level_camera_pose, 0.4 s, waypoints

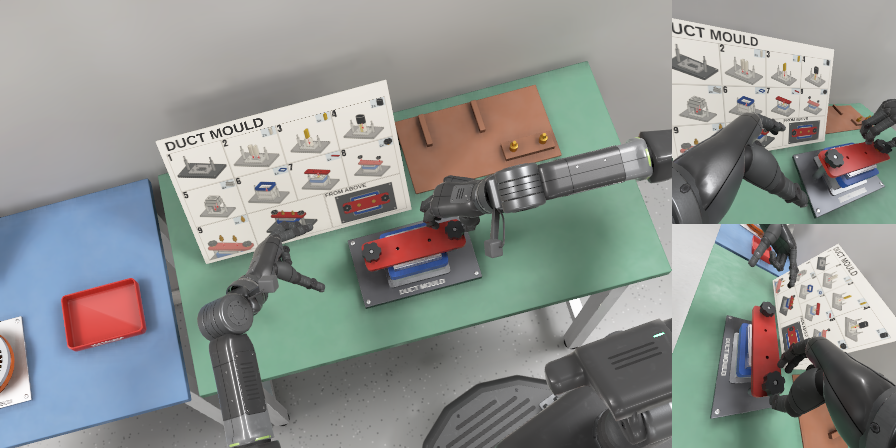R 63 1519 542, 0 100 0, -96 0 27, 40, tips 14 18 125, 24 73 125, 6 73 126, -10 41 66, -22 39 59. L -189 1500 480, 72 67 18, 24 0 -97, 96, tips 15 11 123, 24 -102 125, 6 -105 125, -10 -40 66, -21 -39 59. Base. Camera 1641, -9 94 34, 100 10 0
R516880386500600500404500527040t500500500i500500500m500500500r500500500l500500500 L453875370572567518524500403096t500500500i500500500m500500500r500500500l500500500 B500500500

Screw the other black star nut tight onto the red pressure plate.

R513880381500600500403500525025t506509499 Lt500500501i499499499
